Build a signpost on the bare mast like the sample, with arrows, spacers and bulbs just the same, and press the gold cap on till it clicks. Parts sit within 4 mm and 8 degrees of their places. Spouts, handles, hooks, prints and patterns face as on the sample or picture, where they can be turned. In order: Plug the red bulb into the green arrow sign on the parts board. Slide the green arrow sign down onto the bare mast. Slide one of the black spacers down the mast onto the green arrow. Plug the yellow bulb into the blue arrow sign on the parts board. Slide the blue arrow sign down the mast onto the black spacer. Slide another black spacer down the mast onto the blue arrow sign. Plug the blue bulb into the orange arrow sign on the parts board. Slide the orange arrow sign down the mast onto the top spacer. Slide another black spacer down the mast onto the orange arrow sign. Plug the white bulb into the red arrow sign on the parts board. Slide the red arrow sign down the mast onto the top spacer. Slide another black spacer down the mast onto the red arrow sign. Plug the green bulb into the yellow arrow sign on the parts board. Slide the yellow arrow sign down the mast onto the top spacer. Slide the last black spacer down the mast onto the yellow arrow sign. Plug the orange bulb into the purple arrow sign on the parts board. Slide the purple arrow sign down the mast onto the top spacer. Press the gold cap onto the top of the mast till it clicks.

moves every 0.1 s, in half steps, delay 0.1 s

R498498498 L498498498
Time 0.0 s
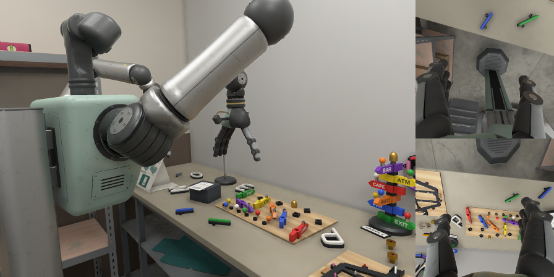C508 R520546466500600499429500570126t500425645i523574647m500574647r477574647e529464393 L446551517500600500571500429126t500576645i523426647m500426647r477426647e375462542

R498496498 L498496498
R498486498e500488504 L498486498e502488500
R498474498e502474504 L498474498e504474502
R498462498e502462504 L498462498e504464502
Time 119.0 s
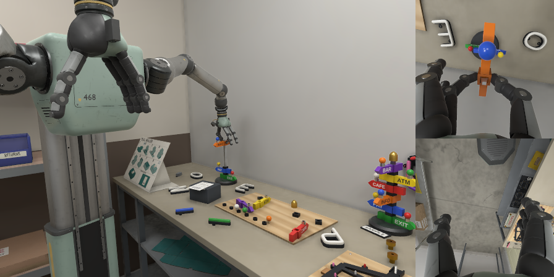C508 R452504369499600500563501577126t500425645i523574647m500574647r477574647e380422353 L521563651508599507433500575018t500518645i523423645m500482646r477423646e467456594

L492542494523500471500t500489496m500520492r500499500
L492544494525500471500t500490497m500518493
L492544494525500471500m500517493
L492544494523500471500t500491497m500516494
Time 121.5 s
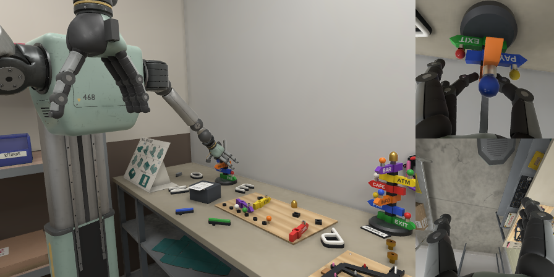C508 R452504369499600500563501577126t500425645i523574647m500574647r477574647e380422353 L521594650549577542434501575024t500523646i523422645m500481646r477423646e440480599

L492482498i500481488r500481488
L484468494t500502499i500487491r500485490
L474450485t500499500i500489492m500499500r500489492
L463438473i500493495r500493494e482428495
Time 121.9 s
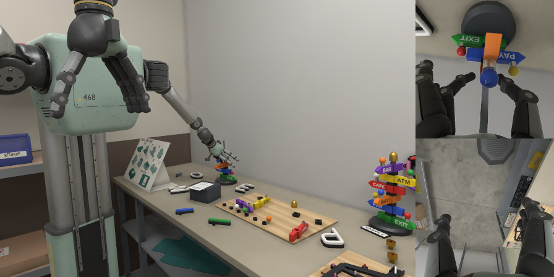C508 R452504369499600500563501577126t500425645i523574647m500574647r477574647e380422353 L520591649548577542434501575036t500529645i523405635m500475646r477405635e438477599

L463440469500500502500i500495496e504412492
L471452467500502502500r500497498e518418489
L487472464498512502500e530438491
L505488462496520504500i500498498e542456493
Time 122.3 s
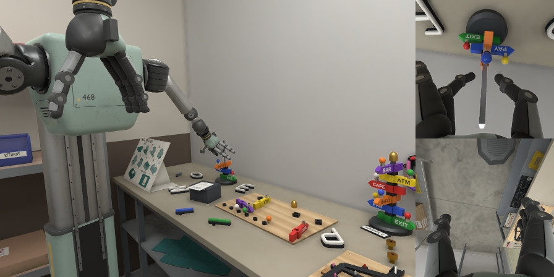C508 R451504369499600500563500577126t500425645i523574647m500574647r477574647e380422353 L513579642548577542434500575036t500528645i523399630m500475646r477398630e437460597

L519504453494530508500e552470495
L530514443492542510500e552484497
L538518431492552514500
L544518421492556516500
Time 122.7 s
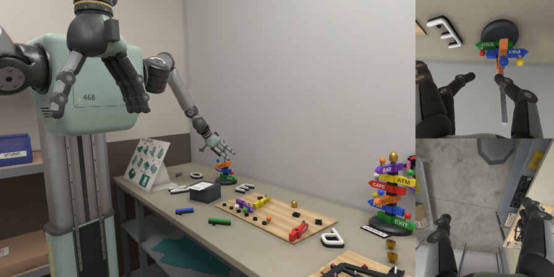C508 R452504369499600500563501577126t500425645i523574647m500574647r477574647e380422353 L517579631551582527453500588035t500528645i523399631m500474646r477397629e448453595

L550520415495560518500
L550520415499560520500
L552522415501562520500
L552522415501560520500
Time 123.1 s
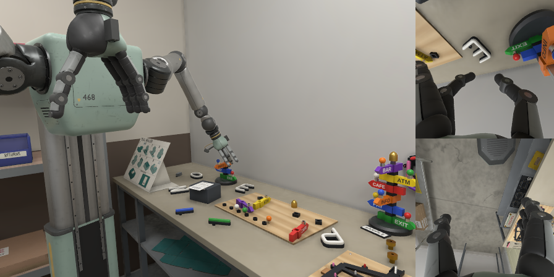C508 R452504369499600500563501577126t500425645i523574647m500574647r477574647e380422353 L527584613545589503495500600035t500527645i523399631m500474646r477398629e463452594

L552520415503560518500
L550520415507560518500
L550520415509560518500e565526480
L552520413510560516500
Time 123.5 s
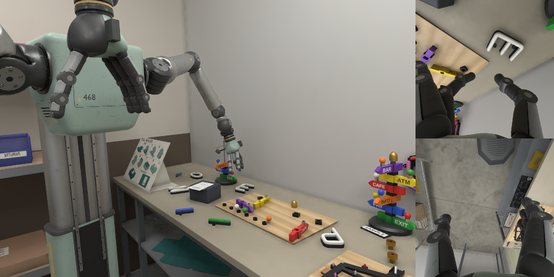C508 R452504369499600500563501577126t500425645i523574647m500574647r477574647e380422353 L539590594529595487541500591035t500527645i523399631m500474646r477398629e480455589

L552520411512560516500
L550522411514558514500
L551522409516560512500
L550522411518560511500
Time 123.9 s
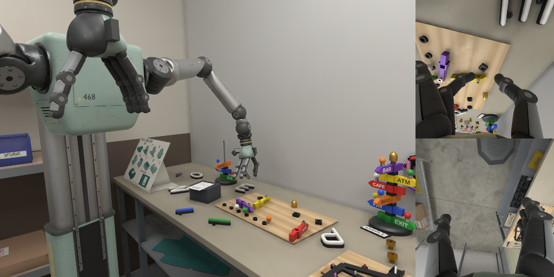C508 R452504369499600500563501577126t500425645i523574647m500574647r477574647e379422353 L550596574511598487577500564035t500527645i523399631m500474646r477398629e494463584

L549522409518560509500
L549522409520560505500
L547522409520562503500
L546522411520560501500
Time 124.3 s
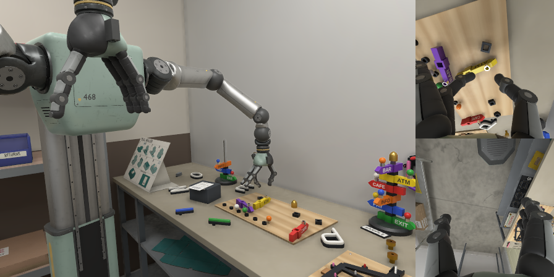C508 R452504369499600500563501577126t500425645i523574647m500574647r477574647e379422353 L560600557501600496596500528035t500527645i523399631m500474646r477398629e506480576

L547522409522560499500
L546522411522560497500e548564419
L546522411520560493500e546548417
L546520413518558491500
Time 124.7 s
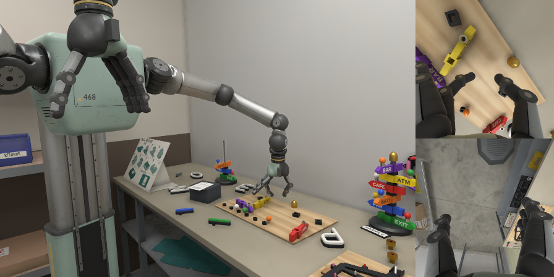C508 R452504369499600500563501577126t500425645i523574647m500574647r477574647e379422353 L570606537502599510598500483035t500527645i523399631m500474646r477398629e516497561

L536516427516548492500
L528514441512540492500
L519510461508528494500
L511506476504516496500
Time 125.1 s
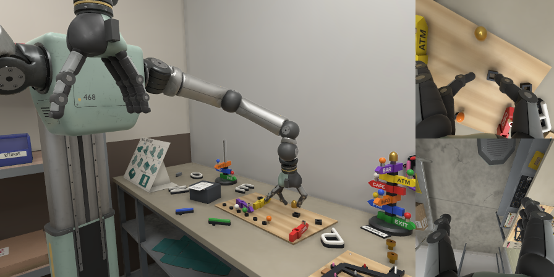C508 R452504369499600500563501577126t500425645i523574647m500574647r477574647e379422353 L580611520513597520584500445035t500527645i523399631m500474646r477398629e522504547

L506500488502508498500
L500498494502504498500
L498498496
hold
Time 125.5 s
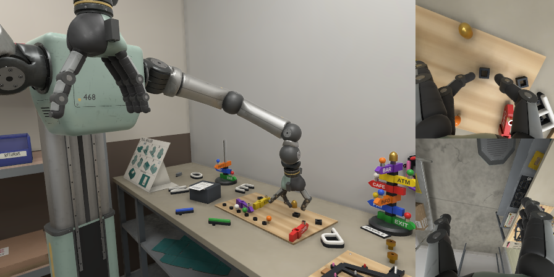C508 R452504369499600500563501577126t500425645i523574647m500574647r477574647e379422353 L583612515518596521576500435035t500527645i523399631m500474646r477398629e523505544

hold
hold
hold
L496508502500502500500
L496518504
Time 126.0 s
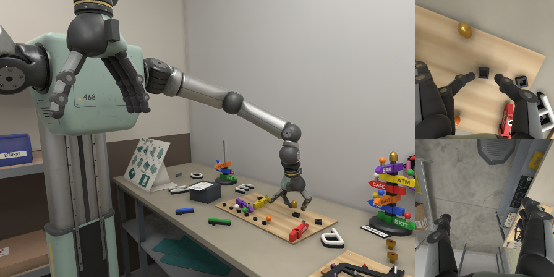C508 R452504369499600500563501577126t500425645i523574647m500574647r477574647e379422353 L583612515518596521576500435035t500527645i523399631m500474646r477398629e523505544

L498522502498502500500
L498522502
L496520500
L496516500
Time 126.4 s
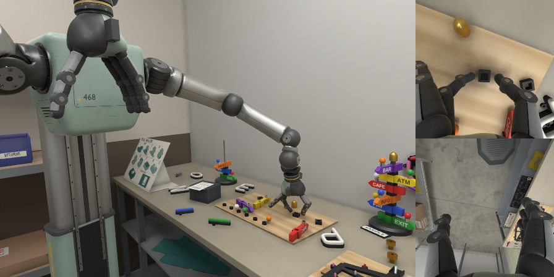C508 R452504369499600500563501577126t500425645i523574647m500574647r477574647e379422353 L583618515518596520575500434035t500527645i523399631m500474646r477398629e523507543

L498508500
hold
hold
Lt500501500
Lt500499500i500498498m500501500
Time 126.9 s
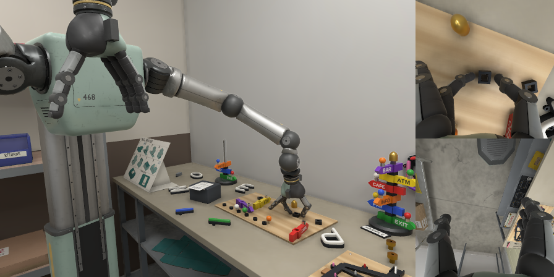C508 R451504369499600500563500577126t500425645i523574647m500574647r477574647e379422353 L583619515518596520575499434035t500527645i523399631m500474646r477398629e523508542

Lt500496500m500504500
hold
Li500498498m500504500
Lt500496500m500504500
Lt500496500m500504500
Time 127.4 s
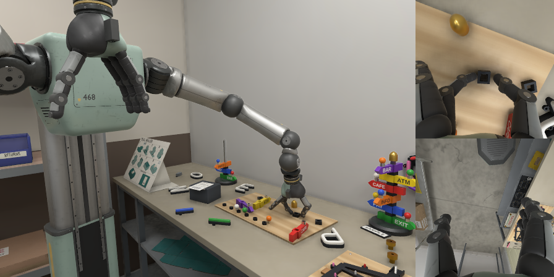C508 R452504369499600500563500577126t500425645i523574647m500574647r477574647e379422353 L583619515519596520575499434030t500525645i523399631m500478646r477398629e523508542

Lt500495500m500504500
Lm500504500
Lt500495500m500504500
Lt500495500m500504500
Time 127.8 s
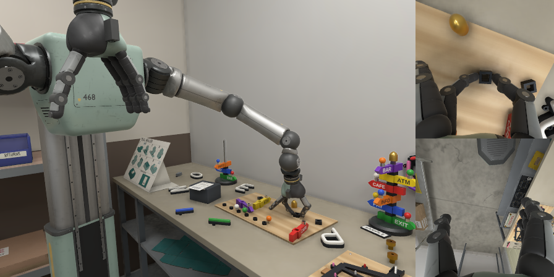C508 R452504369499600500563500577126t500425645i523574647m500574647r477574647e379422353 L583619515519596520575499434023t500523645i523400631m500482646r477398629e523508542

Lt500497499i500498498m500504499
Lt500492497i500501500m500511496r500503502
Lt500487495i500504503m500518492r500506505
Li500506505r500506505
L494498502t500487495i500505504m500518492r500506505
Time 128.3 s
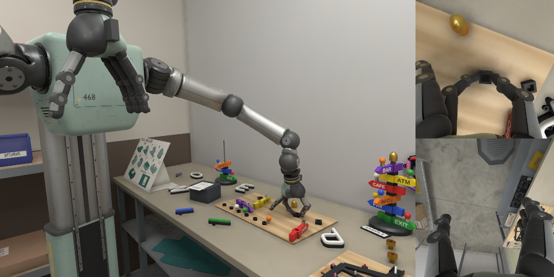C508 R452504369499600500563500577126t500425645i523574647m500574647r477574647e379422353 L583619515519596520575499434019t500521645i523404635m500484646r477400632e523508542

L494486502t500487496i500503502m500518493r500506505
L496470500t500489496i500503502m500515494r500507505
L496450500t500493498m500509497r500507505
L488440506t500495499i500503502m500508498r500504503
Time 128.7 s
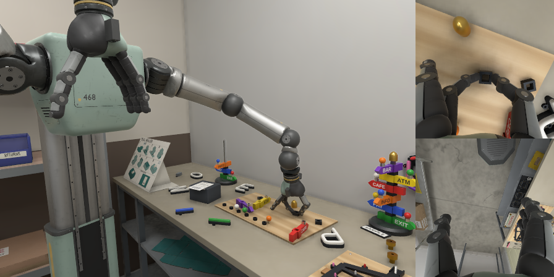C508 R452504369499600500563501577126t500425645i523574647m500574647r477574647e379422353 L583618515518596520575500434019t500520644i523409639m500484646r477406637e523507543

L475444519502500500500i500502501r500503502
L461452531m500509497r500501500
L445452546500502500500t500494498i500501501m500510496r500499499
L432446560i500503501r500501500
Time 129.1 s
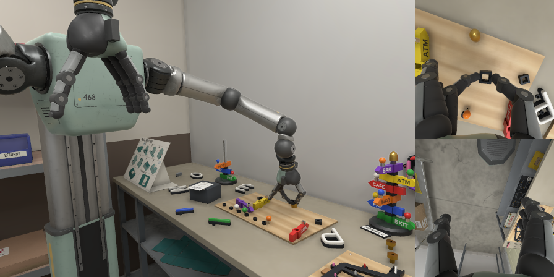C508 R452504369499600500563500577126t500425645i523574647m500574647r477574647e379422353 L578605519519596521575500434020t500521645i523412641m500484647r477413641e521500552

L424444568500502502500t500492498i500503501m500511496r500504502
L422446572500504502500t500491497i500501500m500513495r500505503
L422448580t500489496i500504502m500515494r500505503
L424448584500504502500t500488496i500506503m500517493r500504502
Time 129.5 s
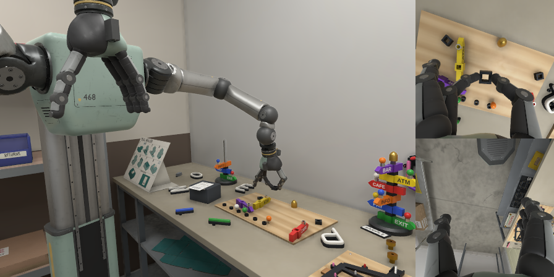C508 R452504369499600500563501577126t500425645i523574647m500574647r477574647e379422353 L563594533519596521574500432019t500521645i523415642m500484646r477415642e512487570

L426452586t500490497m500515494
L430456586500502500500t500494498i500504502m500509496r500502501
L433458592500502500500t500495498m500508497r500502501e419420544
L435460596500504500500r500501500
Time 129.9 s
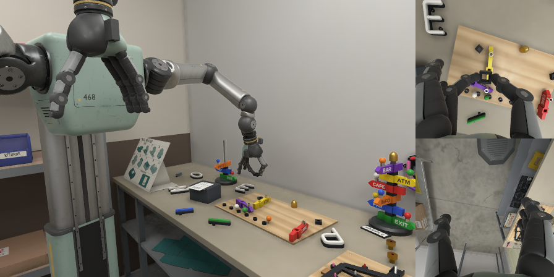C508 R452504369499600500563501577126t500425645i523574647m500574647r477574647e379422353 L548583552519596520572500431019t500520645i523421644m500484646r477419644e497468583

L437462598498504500500i500499499m500509497
L441464600498504502500
L445466600e422442510
L449466601500502500500e422452506
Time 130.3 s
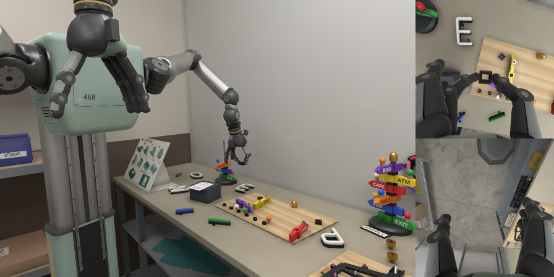C508 R452504369499600500563500577126t500425645i523574647m500574647r477574647e380422353 L535575574519596519570500429020t500521645i523421644m500483646r477420644e478450589

L453466605500504500500e428458502
L455468609e436462498
L459468611500502500500e446470498
L463466611500504500500e454478497
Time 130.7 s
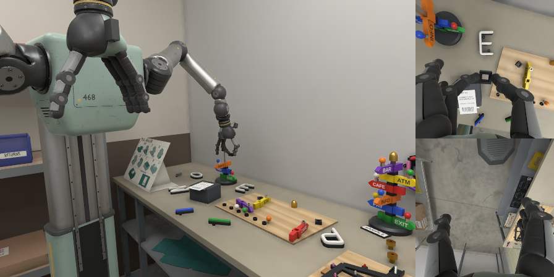C508 R452504369499600500563500577126t500425645i523574647m500574647r477574647e380422353 L525568597520596519569500427020t500521645i523420644m500483646r477420644e462441590

L469466609
L471466611502502500500
L477464609502502500500
L483464603500502498500
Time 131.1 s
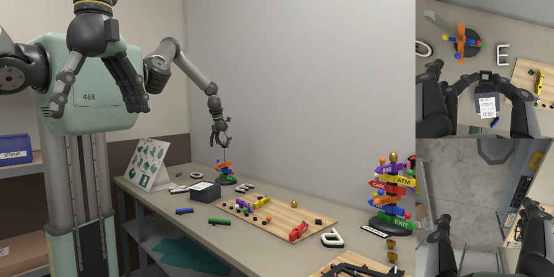C508 R452504369499600500563500577126t500425645i523574647m500574647r477574647e380422353 L519562619520596518567500426020t500521645i523420644m500483646r477420644e454437589

L487466590500502498500
L490470572502502500500
L491478548
L495488528
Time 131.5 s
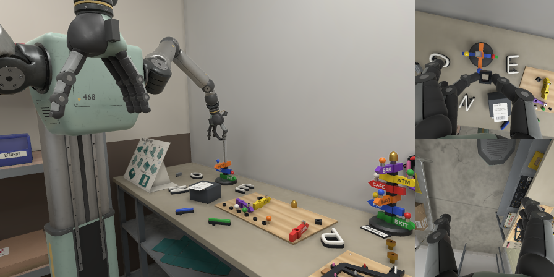C508 R452504369499600500563500577126t500425645i523574647m500574647r477574647e380422353 L516554642521596518565500424020t500521645i523420644m500483646r477420644e454437589

L496494514
L498496508
L498496502e496506504
hold
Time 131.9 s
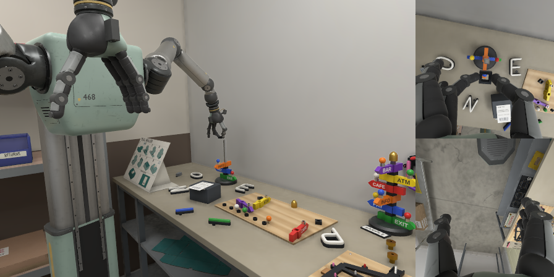C508 R452504369499600500563500577126t500425645i523574647m500574647r477574647e380422353 L516553646520596519565501424020t500521645i523420644m500483646r477420644e455438589

L496498502
hold
hold
hold
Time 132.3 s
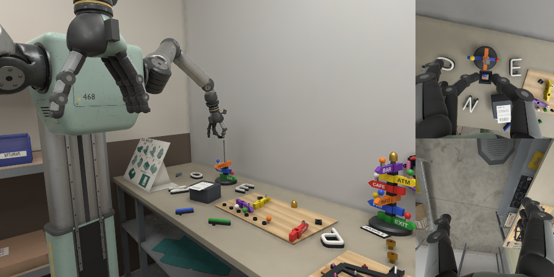C508 R452504369499600500563500577126t500425645i523574647m500574647r477574647e380422353 L516553647520596519565501424020t500521645i523420644m500483646r477420644e454438590

hold
L506498506500502498500
L514500512500504498500
L520504515
L522508517500502498500
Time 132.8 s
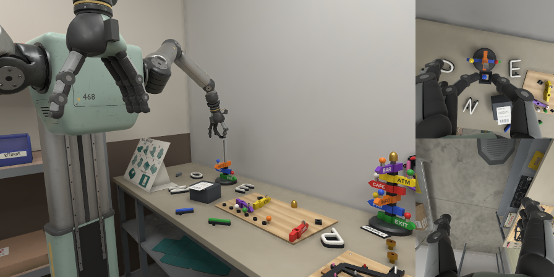C508 R452504369499600500563500577126t500425645i523574647m500574647r477574647e380422353 L518553648521596519564501423020t500521645i523420644m500483646r477420644e456439590

L514514512
L504516504
L498516500
L496514500
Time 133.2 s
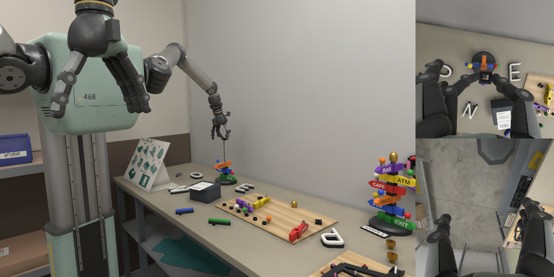C508 R452504369499600500563501577126t500425645i523574647m500574647r477574647e380422353 L522557651522596518564500423020t500521644i523420644m500483646r477420644e459443591

L496508500
hold
L498500498
hold
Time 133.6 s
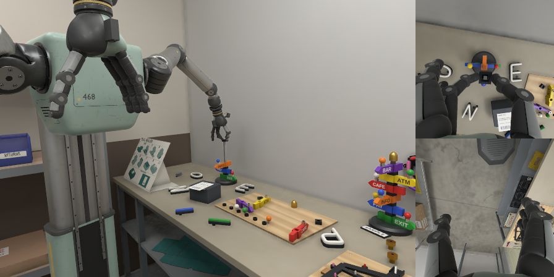C508 R452504369499600500563500577126t500425645i523574647m500574647r477574647e380422353 L521558651522596518564500423020t500521644i523420644m500483646r477420644e460445592

hold
hold
L496508500502500496500t500496499i500499500r500499500
L496522502506500492500i500498499m500508497r500498499
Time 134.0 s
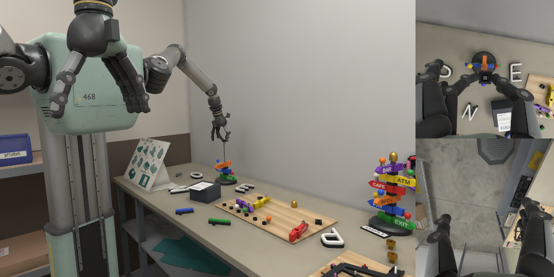C508 R452504369499600500563501577126t500425645i523574647m500574647r477574647e380422353 L521558651522596518564500423020t500521644i523420644m500483646r477420644e460445592

L496532500510502488500i500497499r500497499
L494538498514500484500t500496499i500497498r500497498
L494548498517500478500i500496498m500507498r500496498e460536515
L494556498519500475500e458548517
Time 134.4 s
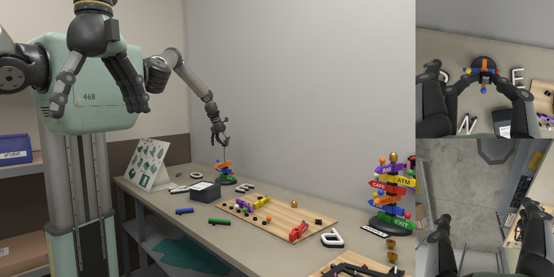C508 R452504369499600500563500577126t500425645i523574647m500574647r477574647e380422353 L521566651532591526563500423020t500521645i523417643m500484646r477417643e456448594

L494558496521500475500t500496499i500497499m500506498r500497498e464554517
L494560496521500475500i500498499e468560515
L494558496519500475500e476564513
L496554496519500477500i500499499r500499499e478570511
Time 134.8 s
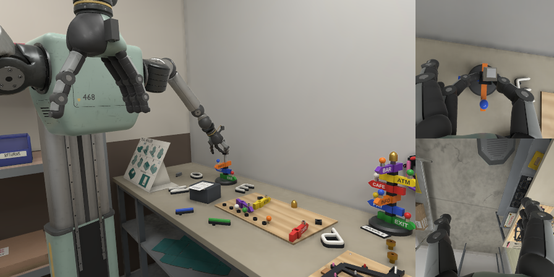C508 R452504369499600500563500577126t500425645i523574647m500574647r477574647e380422353 L521579651548578539563500423020t500521645i523414641m500483646r477414641e448460597

L496542496515500482500r500499499
L496532496512500486500
L496524498506500492500e492540502
L496520498e488530500
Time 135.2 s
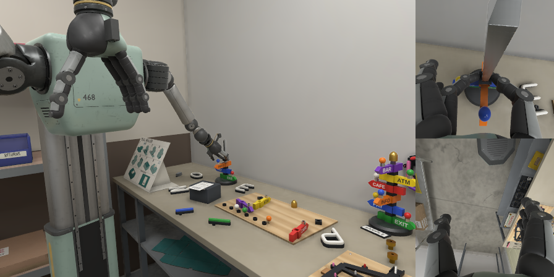C508 R452504369499600500563500577126t500425645i523574647m500574647r477574647e380422353 L521588650558567547563500423020t500521645i523413640m500483646r477413640e444473599

L498510498
L498502498
hold
hold
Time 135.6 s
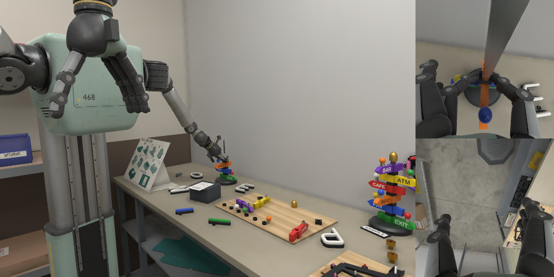C508 R452504369499600500563500577126t500425645i523574647m500574647r477574647e380422353 L521590651558567547563500423020t500521645i523413640m500483646r477413640e442477599

Lt500497499m500505498r500499500
Lt500499500m500502500r500499500
Lt500501500m500499500r500501500
Lr500501500
Lt500501500m500499500
Lt500502500
Lt500503500m500497500
Lt500506500i500495497m500492500r500495497
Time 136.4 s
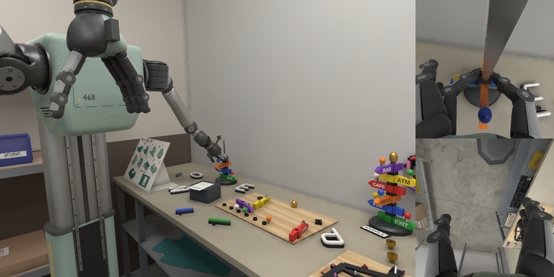C508 R452504369499600500563501577126t500425645i523574647m500574647r477574647e380422353 L521590650558567547563500423024t500522645i523413640m500481646r477413640e442477599

Lt500504500i500490493m500493500r500492495
Li500489492r500492495
Li500491493r500493495
Li500494495r500494496
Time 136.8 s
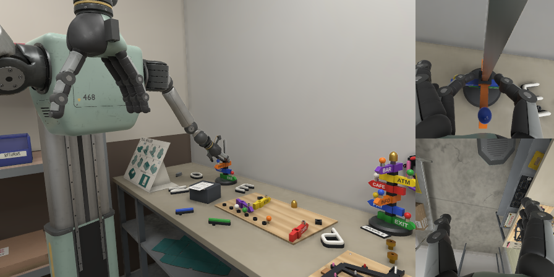C508 R452504369499600500563501577126t500425645i523574647m500574647r477574647e380422353 L521590650558567547563500423035t500527645i523403634m500474647r477406635e442477599

L496496500i500496497r500495496
L494482498i500497498r500496497
L488466492r500496497
L473454479e496442496
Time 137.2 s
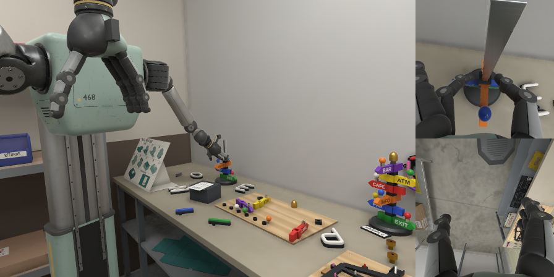C508 R452504369499600500563501577126t500425645i523574647m500574647r477574647e380422353 L520589650558567547563500423036t500527645i523398629m500474647r477400631e442475599

L461450467500500500500r500499499e512428494
L459456463e526430491
L469468459500502500500e530440489
L483486448498506502500e524460491
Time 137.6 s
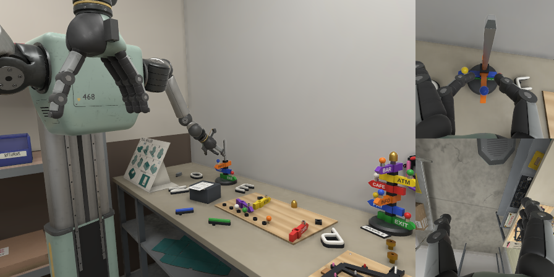C508 R451504369499600500563500577126t500425645i523574647m500574647r477574647e380422353 L513578643557567547563500423036t500527645i523397629m500474647r477398629e444461597

L498500434496512504500e520480495
L512504414496516504500e540482495
L517506395496518506500e548482493
L521506381494520508500e538486493
